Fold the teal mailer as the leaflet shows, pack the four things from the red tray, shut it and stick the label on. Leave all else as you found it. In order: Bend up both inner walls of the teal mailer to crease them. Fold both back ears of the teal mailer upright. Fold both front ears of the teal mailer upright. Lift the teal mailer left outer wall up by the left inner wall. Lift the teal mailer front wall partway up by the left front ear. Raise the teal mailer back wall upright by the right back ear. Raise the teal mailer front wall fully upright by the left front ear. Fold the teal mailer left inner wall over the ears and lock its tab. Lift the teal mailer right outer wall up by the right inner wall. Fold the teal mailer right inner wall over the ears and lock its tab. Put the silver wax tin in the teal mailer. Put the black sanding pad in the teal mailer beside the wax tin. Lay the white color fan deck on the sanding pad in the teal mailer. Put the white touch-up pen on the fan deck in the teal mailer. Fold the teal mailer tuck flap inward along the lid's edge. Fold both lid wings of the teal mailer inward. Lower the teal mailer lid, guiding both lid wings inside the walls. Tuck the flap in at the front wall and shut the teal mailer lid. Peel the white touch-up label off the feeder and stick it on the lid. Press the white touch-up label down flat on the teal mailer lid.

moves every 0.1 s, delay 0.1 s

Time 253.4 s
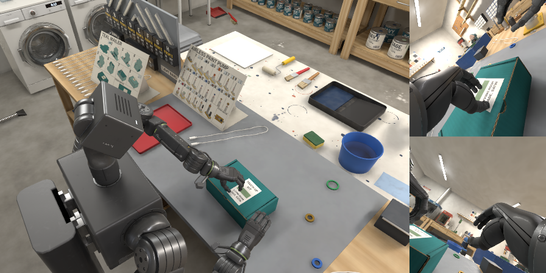C543 R545730396551539576532409525026t513520604i518558605m504558606r490559602l477561592e469735298 L529743437534594498406534506035t515487605i518439605m503439605r489439602l477437592e435697488

L471477549t497499500l500496500
L467486556t497494500l500497500
L466490559t498495500
L466492559l500499500
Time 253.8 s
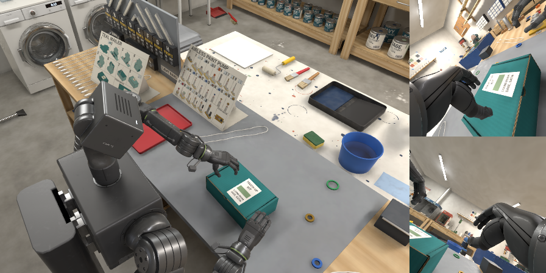C543 R545730396551539576532409525026t513520604i518558605m504558606r490559602l477561592e469735298 L519734453534594498406534507052t513494605i518430605m503429605r489429602l477428592e418684495

L466492559
L466492559
L471493549
L482495531
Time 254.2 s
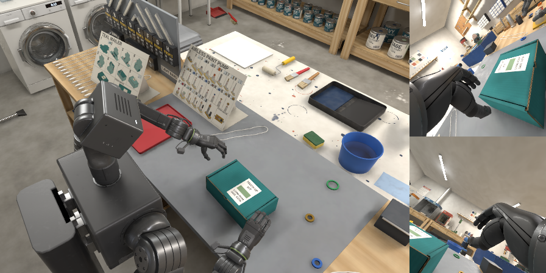C543 R545730396551539576532409525026t513520604i518558605m504558606r490559602l477561592e469735298 L510732469534594498406534507050t513492604i518430605m503429605r489429602l477427592e405678496

L492497514500500500500
hold
hold
hold
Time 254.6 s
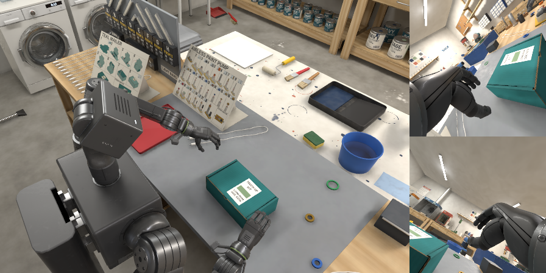C543 R545730396552539576532409526026t513520604i518558605m504558606r490559602l477561592e469735298 L505730478534594497406535507050t513492604i518430605m503429605r489429602l477427592e399674495

hold
hold
hold
hold
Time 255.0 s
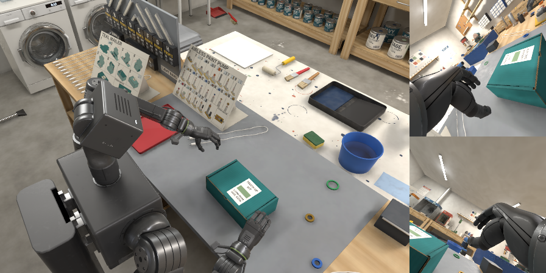C543 R545730396552539576532409526026t513520604i518558605m504558606r490559602l477561592e469735298 L505730478534594498406534507050t513492604i518430605m503429605r489429602l477427592e399674495

hold
hold
hold
hold
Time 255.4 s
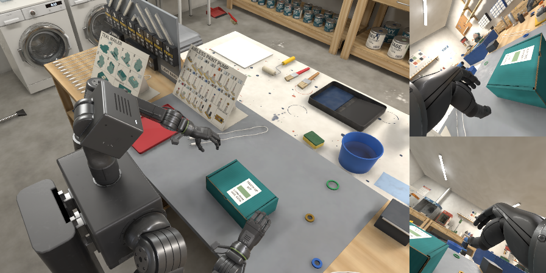C543 R545730396552539576532409526026t513520604i518558605m504558606r490559602l477561592e469735298 L505730478534594498406534507050t513492604i518430605m503429605r489429602l477427592e399674495

done
